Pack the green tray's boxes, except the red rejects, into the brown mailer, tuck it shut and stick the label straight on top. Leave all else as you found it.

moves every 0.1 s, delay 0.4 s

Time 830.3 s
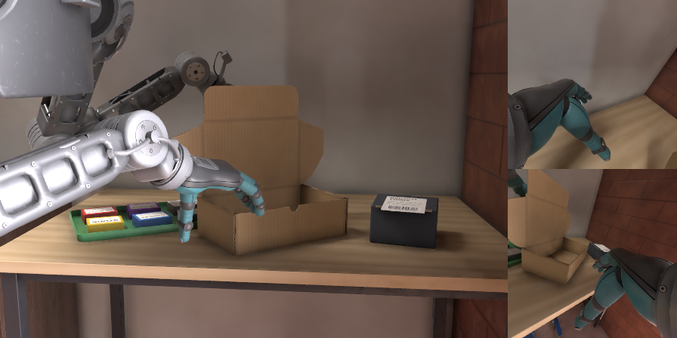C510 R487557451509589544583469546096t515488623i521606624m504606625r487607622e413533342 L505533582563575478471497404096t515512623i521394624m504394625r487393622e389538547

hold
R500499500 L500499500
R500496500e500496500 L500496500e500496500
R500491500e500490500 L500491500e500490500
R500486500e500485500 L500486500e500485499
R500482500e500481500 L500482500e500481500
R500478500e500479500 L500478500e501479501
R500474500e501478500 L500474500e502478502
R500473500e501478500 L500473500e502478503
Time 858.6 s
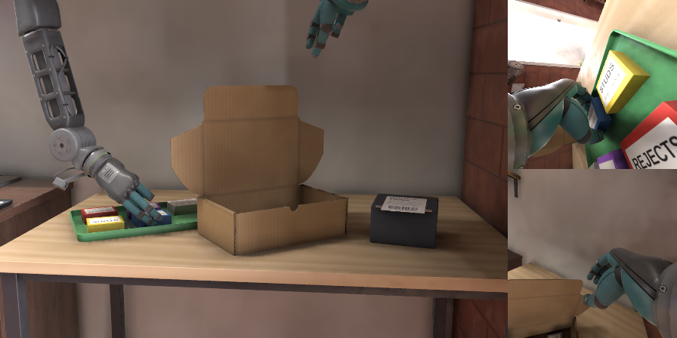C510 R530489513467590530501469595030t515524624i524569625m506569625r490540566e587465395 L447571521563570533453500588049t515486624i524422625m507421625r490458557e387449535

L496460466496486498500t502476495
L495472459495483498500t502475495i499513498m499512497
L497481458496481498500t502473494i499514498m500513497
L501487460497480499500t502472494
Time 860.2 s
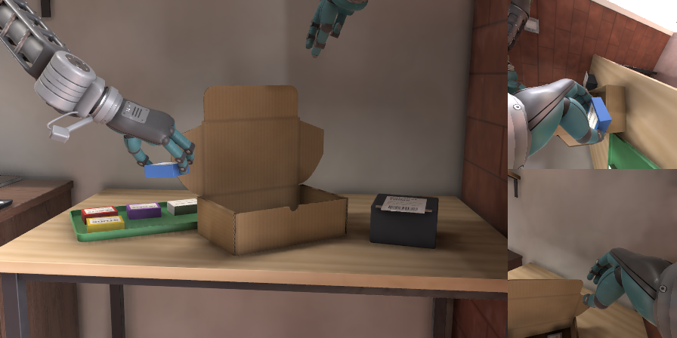C510 R530489513467590530501469595030t515524624i524569625m506569625r490540566e587465395 L465542485517575564402506519049t515486624i524422625m506421625r490457556e376451505

L533509525502480502500
L532510525501481502500i499514498
L533510526502481502500
L533509526502481502500t502475495i499513498m499512497
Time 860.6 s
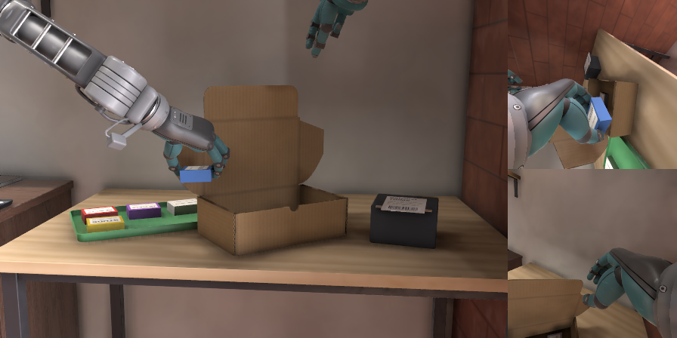C510 R530489513467590530501469595030t515524624i524569625m506569625r490540566e587465395 L479545492497573568400503492049t515485624i523422625m506422625r490457556e385462492

L531508524502481502500
L527508522502483502500
L520506516501488501500t502477495i499512498m500511497
L510503508
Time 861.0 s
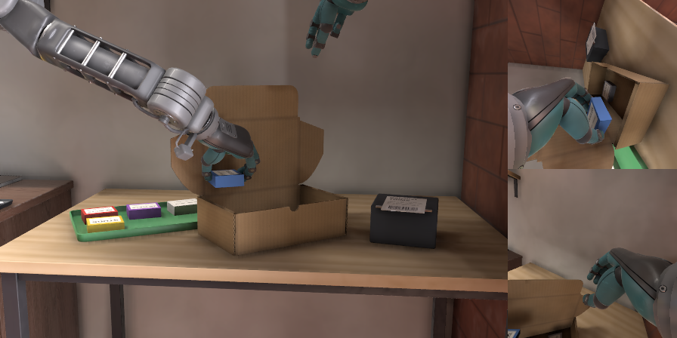C510 R530489513467590530501469595030t515524624i524569625m506569625r490540566e587465395 L491549502476571566406501465049t515485624i524422625m506421625r490457556e400472482

L502500502
hold
Lt501475495i499513498
L500500500
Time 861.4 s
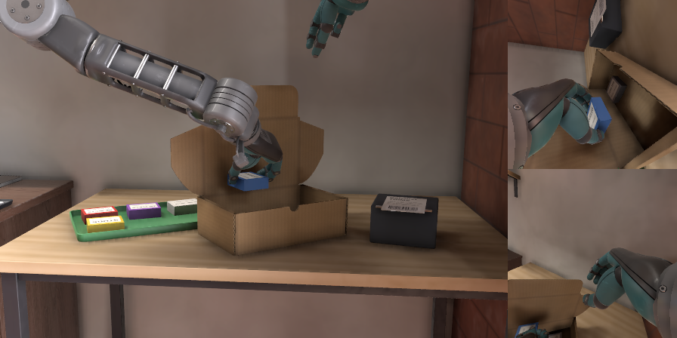C510 R530489513467590530501469595030t515524624i524569625m506569625r490540566e587465395 L499551508464570562414500449049t515485624i524422625m506422625r490457556e413478477

L499502500
L499511500
L499522500
L499534499
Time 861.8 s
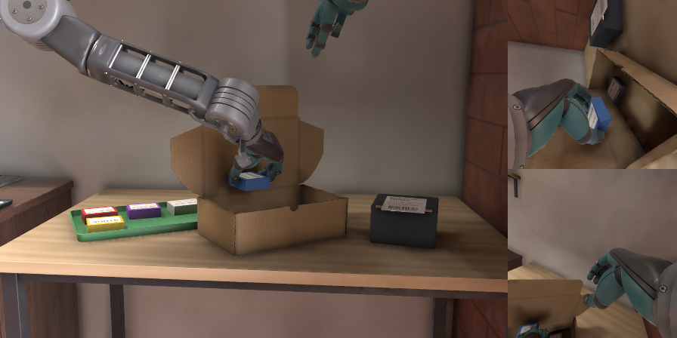C510 R530489513467590530501469595030t515524624i524569625m506569625r490540566e587465395 L499551509464570562414500449049t515485624i524422625m506422625r490457556e413478477

L498542498e520507507
L498539499
L499530500
L500522499
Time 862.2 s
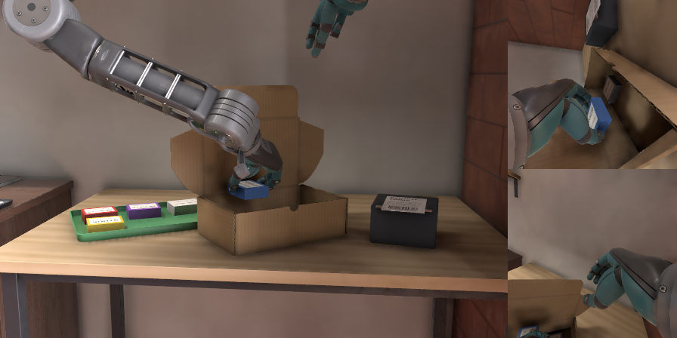C510 R530489513467590530501469595030t515524624i524569625m506569625r490540566e587465395 L498562508464569562414500450049t515485624i524422625m506422625r490457556e416479478

L500518499t501482497i499509499m500508498
L500511500t500494500i500503500m500503500
L500505501t500501500i500499500m500499500
L499502500t500503500i500497500m500497500
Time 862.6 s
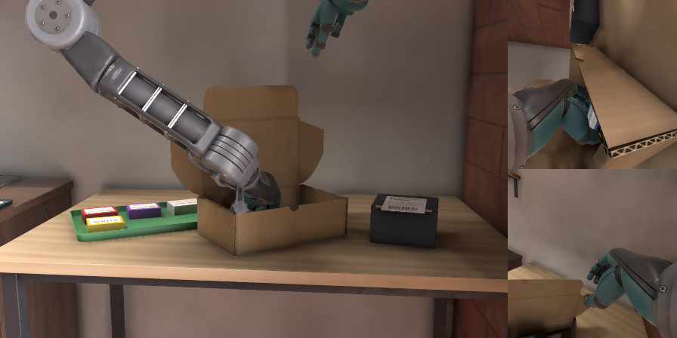C510 R530489513467590530501469595030t515524624i524569625m506569625r490540566e587465395 L498573508464569562414500450049t515485624i524422625m506422625r490457556e423481480

L499502500t501504500i500494500m500495500
Lt501508500i501489500m500491500r500502504
Lt501506500i502488500m500494500r500503506
Lt500503500i502488500r500502508
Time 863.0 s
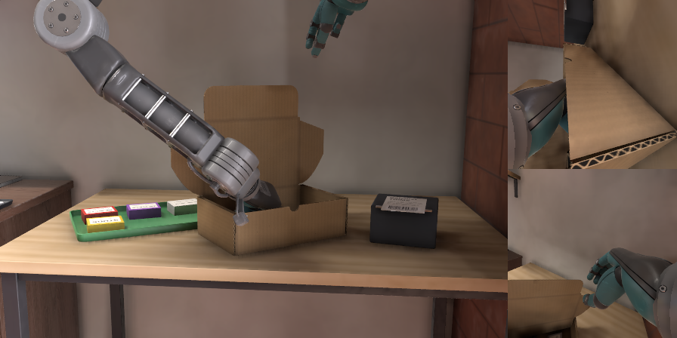C510 R530489513467590530501469595030t515524624i524569625m506569625r490540566e587465395 L498575508464570562414501450053t514489624i523421625m506420625r490457556e425481480

L500496501i502490500
L500484501t500499500i503492500r500500504
L500469500i501500500
L499456500i500505500e473492497
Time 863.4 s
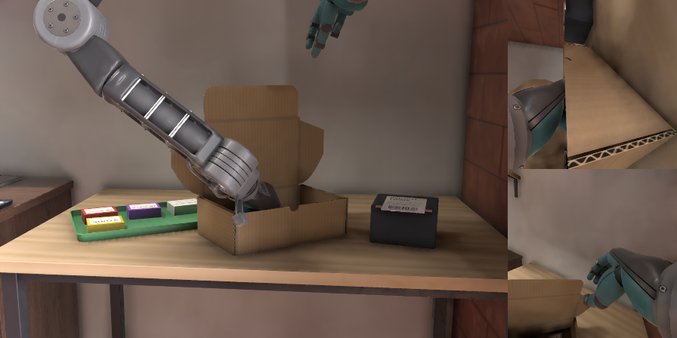C510 R530489513467589530501469595030t515524624i524569625m506569625r490540566e587465395 L498575508464570562414501450067t515495624i522413625m506413625r490460561e425482480

L497450497500502500500t500501500i499504500m500498500r500500501e469490498
L490452492500505500500i499502500e463487501
L480461483499510499500
L469475475499514499500t500501500
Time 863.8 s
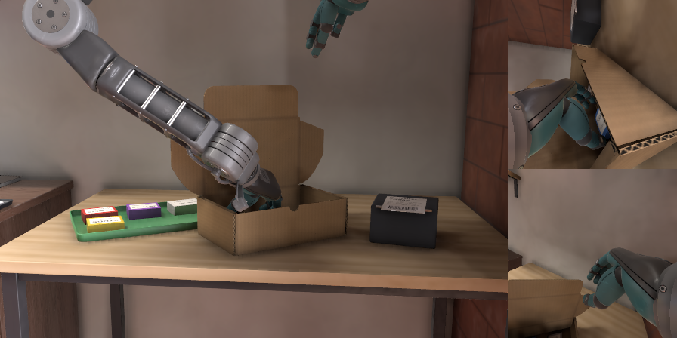C510 R530489513467589530501469595030t515524624i524569625m506569625r490540566e587465395 L498565508464570562414500450068t515494624i525409625m506413625r490460565e418480479

L462485470498518498500
L460490468498519498500
L459490468498519497500
L460490470498519497500
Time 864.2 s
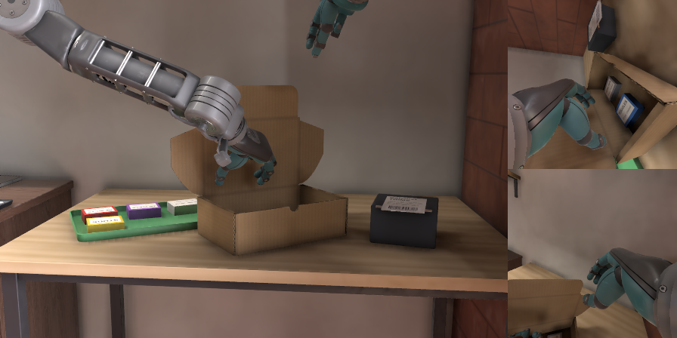C510 R530489513467589530501469595030t515524624i524569625m506569625r490540566e587465395 L491549502473571565408501461069t515495624i524410625m506411625r490460566e401473481

L459491475498519498500
L458492483498519498500
L457494493499519498500
L456496504500519498500
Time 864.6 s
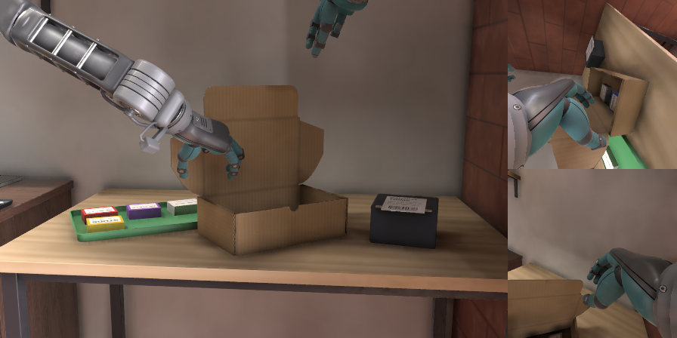C510 R530489513467589530501469595030t515524624i524569625m506569625r490540566e587465395 L476544490494574567401503487070t515495624i524410625m506411625r490460566e384461489

L457498514500519498500
L459500523500519498500
L463503531501519499500
L472505537502519499500
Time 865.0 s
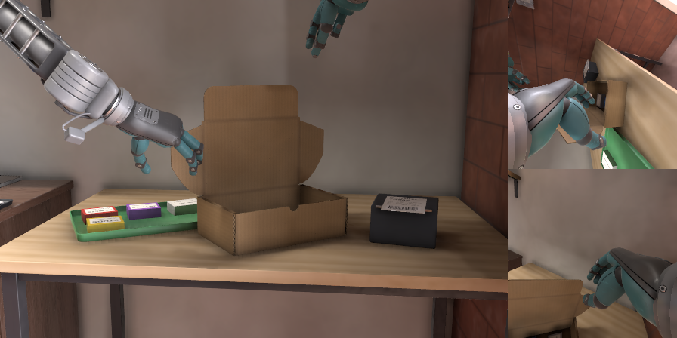C510 R530489513467589530501469595030t515524624i524569625m506569625r490540566e587465395 L459542486514575565401506514070t515495624i524410625m506411625r490460566e374448504

L482508541502519499500
L494511545502518500500
L502513548503518501500
L510514550503519500500
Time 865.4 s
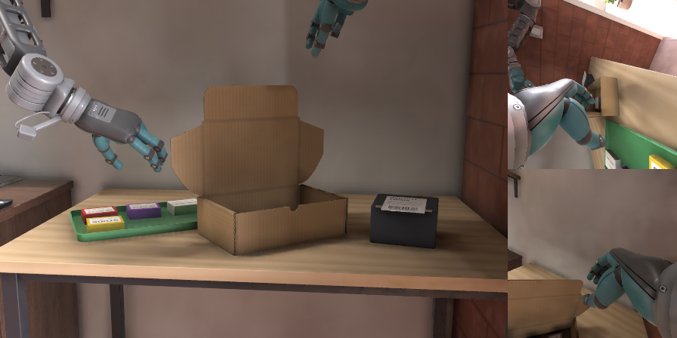C510 R530489513467589530501469595030t515524624i524569625m506569625r490540566e587465395 L445542497532574559409508540070t515495624i524410625m506411625r490460566e371436522

L512515552503519500500
L513516554503519501500
L513516553503519501500
L514515553503519501500e520510522
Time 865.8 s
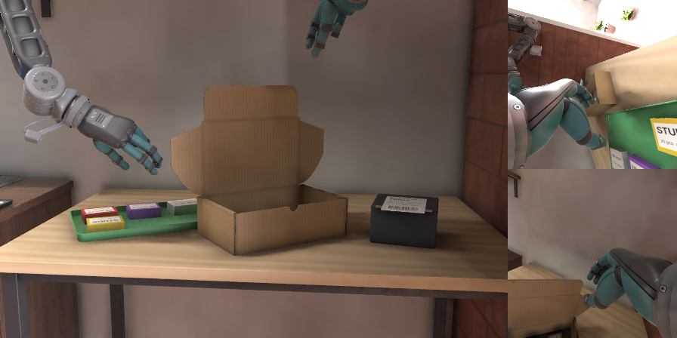C510 R530489513467590530501469595030t515524624i524569625m506569625r490540566e587465395 L445547516547572551422506563070t515495624i524410625m506411625r490460566e374431532

L514514549502517501500
L512512542502515501500
L508509529501511500500
L504504514
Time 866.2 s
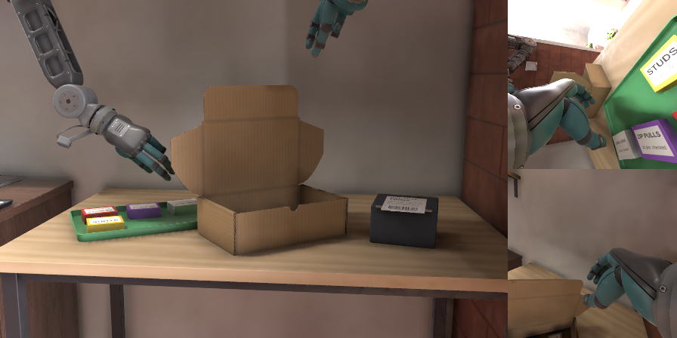C510 R530489513467590530501469595030t515524624i524569625m506569625r490540566e587465395 L451553537559570540442502582070t515495624i524410625m506411625r490460566e380434540

L501501504
L499500500500500501500
hold
hold
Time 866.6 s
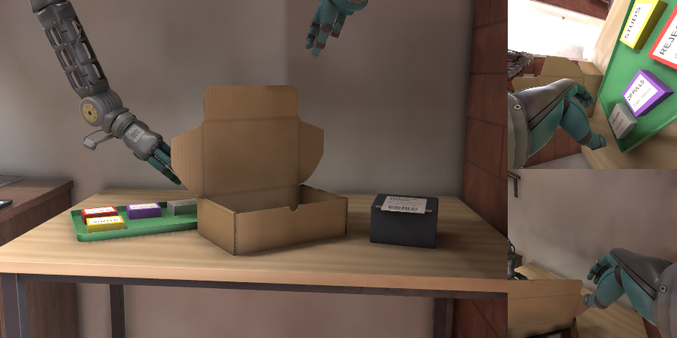C510 R530489513467590530501469595030t515524624i524569625m506569625r490540566e587465395 L455557549565569532456500590070t515495624i524410625m506411625r490460566e387438545

L506509501
L511519502
L516527503
L514528504500501500500
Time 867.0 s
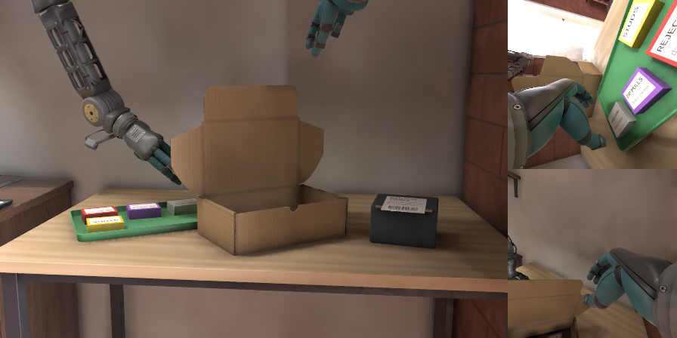C510 R530489513467590530501469595030t515524624i524569625m506569625r490540566e587465395 L455557549564570532456500590070t515495624i524410625m506411625r490460566e387437545

L509526503
L504522502
L501519500
L500517500t500494500i500506500m500506500
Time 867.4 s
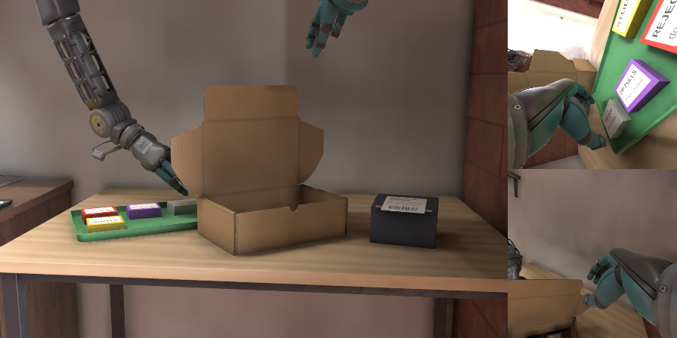C510 R530489513467590530501469595030t515524624i524569625m506569625r490540566e587465395 L460566551565570531456500590070t515495624i524410625m506411625r490460566e393447544

L500511500t500488500i500512500m500512500
L500506500t500488500i500512500m500512500
Lt500496500i501503500m500501500
Lt501489499i501508500m500503499r500499498
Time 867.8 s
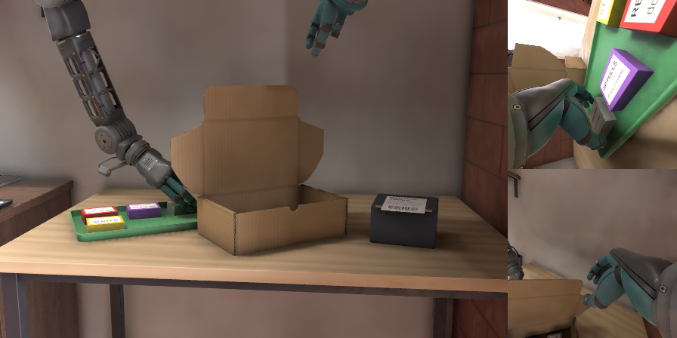C510 R530489513467590530501469595030t515524624i524569625m506569625r490540566e587465395 L461575551565570531457501590064t515493624i523413625m506414625r490460566e399454542

Lt502478496i501513499m500509497r500500497
Lt502474495i501516499m499514497r500500497
L499500501m499515496r500500497
L499489502t501475494i501518498m499518496r500500497
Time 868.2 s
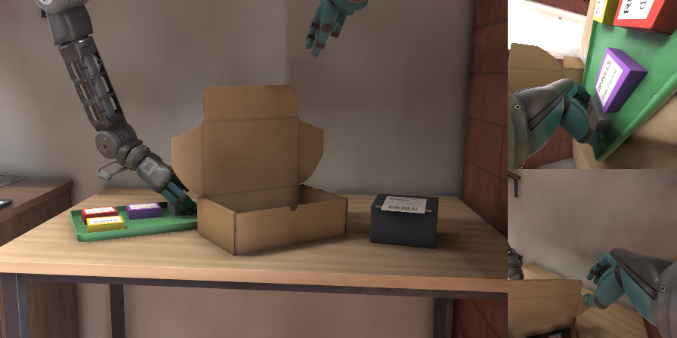C510 R530489513467589530501469595030t515524624i524569625m506569625r490540566e587465395 L461575551565570530457502590054t515486624i522416625m506419625r490460566e400455542

L499473501t501474494r500500497
L499456499501499500500i499515498r500500497
L497447495500498500500t501472493i499514498m500515496r500499497
L492449482499494499500
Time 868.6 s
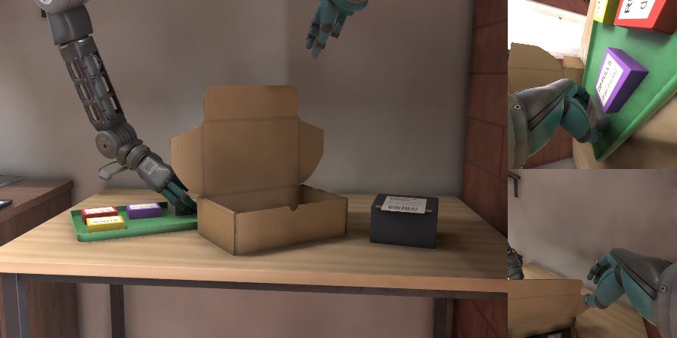C510 R530489513467590530501469595030t515524624i524569625m506569625r490540566e587465395 L461574551565570530457501590049t516483624i523420625m506420625r490460561e399454542

L487457468498490499500
L482471454497487499500t502473494i500513498m499514497r500499498
L480482448497485499500e481482486
L478489445497484499500t502475495i499512498m499513497e486491485
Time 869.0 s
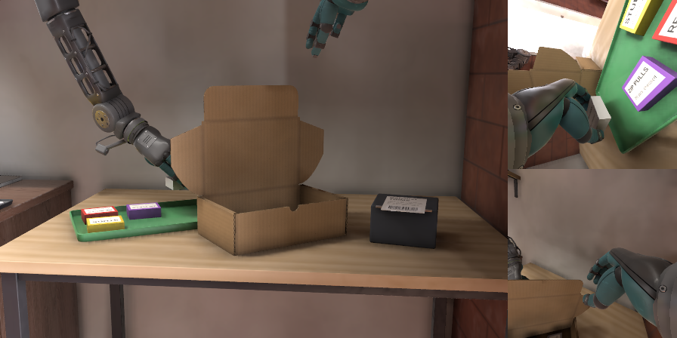C510 R530489513467589530501469595030t515524624i524569625m506569625r490540566e587465395 L460555549563570534453500588048t515484624i523421625m507421625r490459558e386437545

L478491445497483499500t502476495i499511498r500499499e488496484
L478491445497482499500t501477495m499512497e489501482
L480492445497482499500e491506481
L489492445498482499500
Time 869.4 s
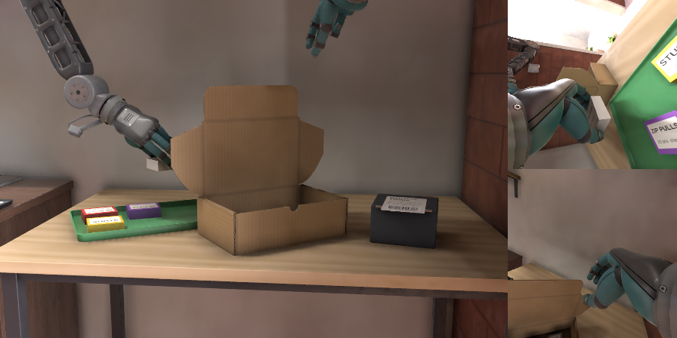C510 R530489513467589530501469595030t515524624i524569625m506569625r490540566e587465395 L452546529556571543436504577049t515484624i523421625m507421625r490458556e377428539

L500493446498481500500t501475495i499512499m500513497
L517495448498480501500t502474494m500514496
L531498453499480501500t502473494i499513498
L544500463499481501500
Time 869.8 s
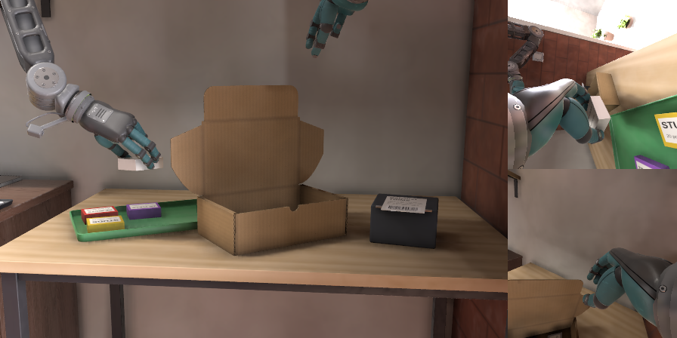C510 R530489513467589530501469595030t515524624i524569625m506569625r490540566e587465395 L444543507545572553419508558049t515485624i523421625m506421625r490457555e373430531

L550502475500481502500t501474494m499514497
L553504491500480502500e516539457
L554505504501480502500
L553507519501481502500
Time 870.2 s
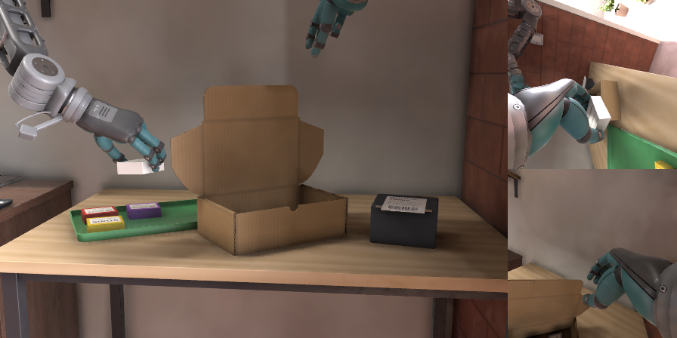C510 R530489513467590530501469595030t515524624i524569625m506569625r490540566e587465395 L454542488528574561406508533049t516485624i523421625m507421625r490457555e373443515

L551508528501481502500
L550509534502481502500
L551508534502482502500t501475495i500512499m500513497
L551508534502482502500
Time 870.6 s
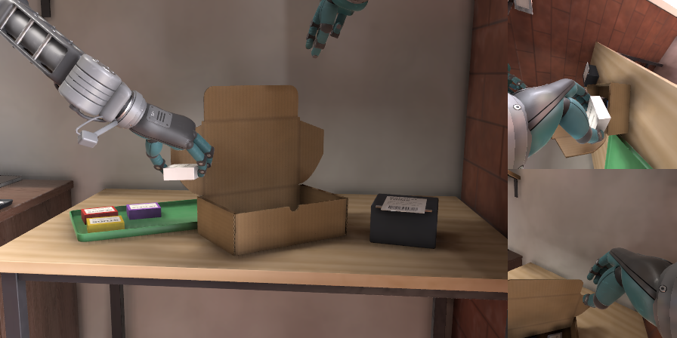C510 R530489513467590530501469595030t515524624i524569625m506569625r490540566e587465395 L474544489507574567400505505049t515485624i523421625m506421625r490457555e381458498

L550508535502482502500e553530482
L550508535502481502500e558528486
L549508534502482502500t501476495i499511498m499512497
L542507529501484501500t501477495
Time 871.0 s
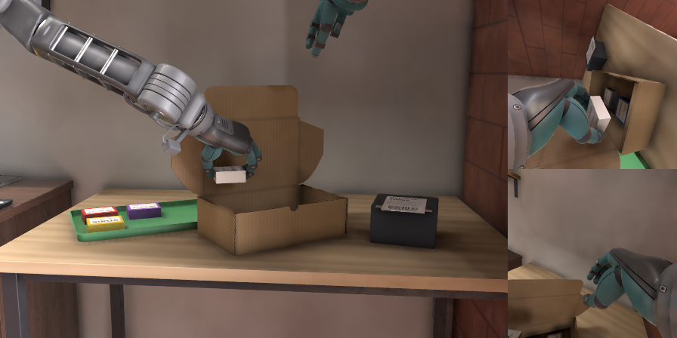C510 R530489513467590530501469595030t515524624i524569625m506569625r490540566e587465395 L494547503487572568402502479049t515485624i523421626m507421625r490457555e397471487

L532505522501488501500
L517503513t501476495
L506501505500498500500t501475495m500513497
hold
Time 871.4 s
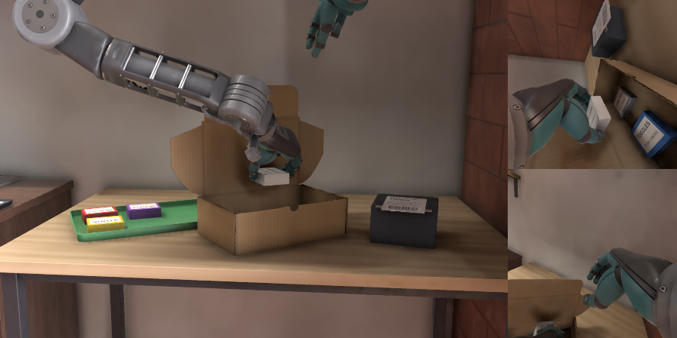C510 R530489513467590530501469595030t515524624i524569625m506569625r490540566e587465395 L513551516468570564411500455049t515485624i523421625m507421625r490457555e421481482

hold
L502514501
L503527501
L503535502
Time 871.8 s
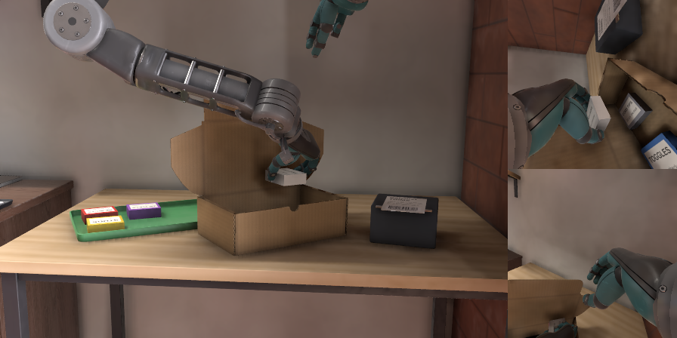C510 R530489513467589530501469595030t515524624i524569625m506569625r490540566e587465395 L517551519464570562414500450049t515485624i523421625m507421625r490457555e428482481

L503534501
L501529501500499500500
L501522500t501481497i500509499m499510498
L500514500t500493500i500503500m500503500
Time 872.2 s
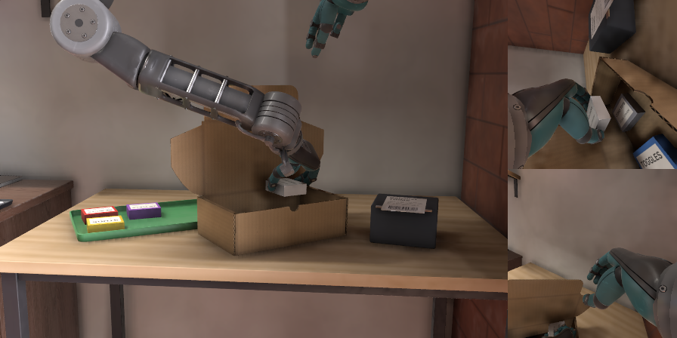C510 R530489513467590530501469595030t515524624i524569625m506569625r490540566e587465395 L518560520464570562413500450049t515485624i523421625m507421625r490457555e433483483

Lt500501500i500499500m500499500
L500502500t500503500i500497500m500497500
Lt500504500i500495500m500495500
Lt500509500i500490500m500491500r500502505
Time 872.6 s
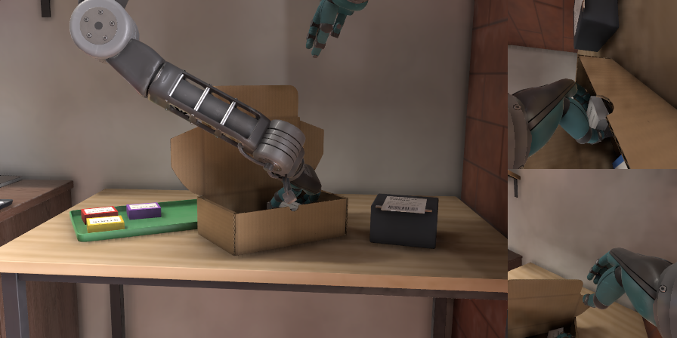C510 R530489513467590530501469595030t515524624i524569625m506569625r490540566e587465395 L518570520463569562414500449051t515486625i523421625m507421625r490457555e439484484

Lt500507500i500494500m500494500r500501505
Lt500503500i500498500m499497500r500501505
L499493500r500501506
L500481500e487499501
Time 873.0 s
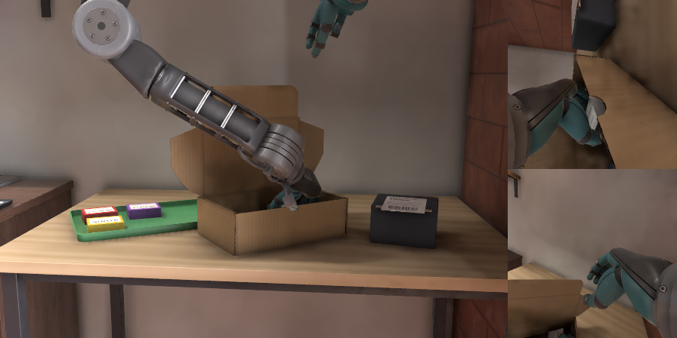C510 R530489513467590530501469595030t515524624i524569625m506569625r490540566e587465395 L518570520463569562414500449061t515491625i523415625m507415625r490458556e439484484

L499466500i501500500m500501500r500501504
L499453499500501500500
L490454492500505500500t500502500i500498500m500499500
L475468482499511499500i500498500m500498500
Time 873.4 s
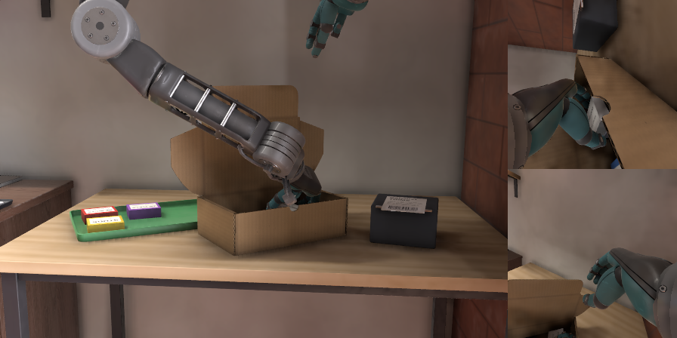C510 R530489513467590530501469595030t515524624i524569625m506569625r490540566e587465395 L518567520464570562414500449067t515494625i523413625m506412625r490460564e437484484

L461482474499517499500
L455490470499519498500
L456492469499520498500e442477521
L456493469499520498500
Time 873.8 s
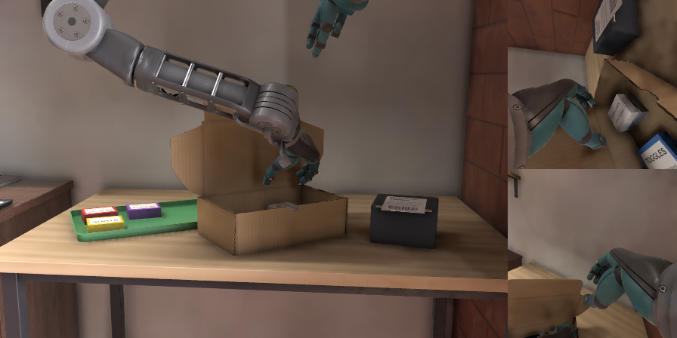C510 R530489513467590530501469595030t515524624i524569625m506569625r490540566e587465395 L514550517469571564410500456069t515495625i524411625m506412625r490460566e422481482

L456493470499520498500
L456494470498519498500
L456493471498519498500
L456493471499520498500
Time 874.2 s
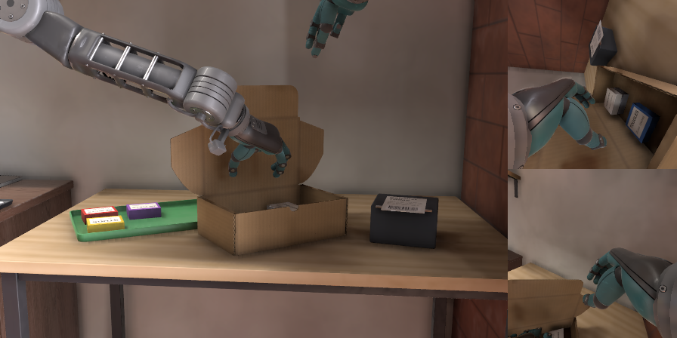C510 R530489513467589530501469595030t515524624i524569625m506569625r490540566e587465395 L497546505489572568402502482070t515496625i524411625m506411625r490460566e398472489

L456493473499520498500
L456494478499519498500
L454495488499519498500
L451498498500520498500
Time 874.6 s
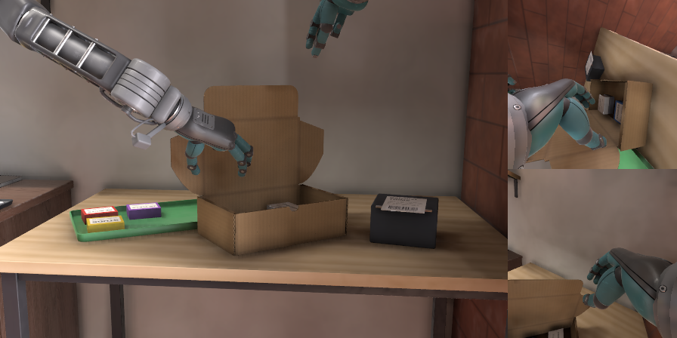C510 R530489513467589530501469595030t515524624i524569625m506569625r490540566e587465395 L480544493510574567401505510070t515496625i524411625m506411625r490460566e382460499

L452500509501520499500
L455503520501519499500
L462507531501519499500
L469511540502520500500
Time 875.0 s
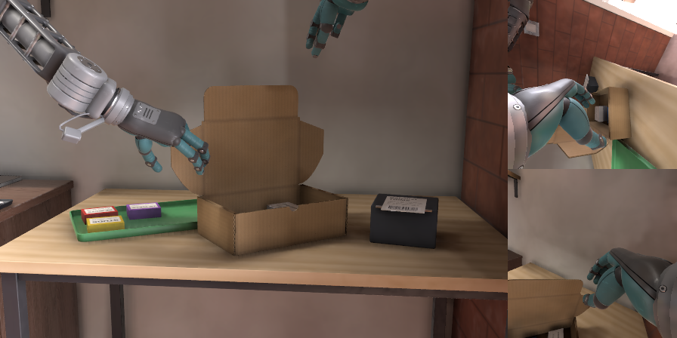C510 R530489513467589530501469595030t515524624i524569625m506569625r490540566e587465395 L462541486530574560407508536070t515496625i524411625m506411625r490460566e374446513

L476514547503520500500
L480515551503519500500
L481516553503519500500
L482516553503519501500
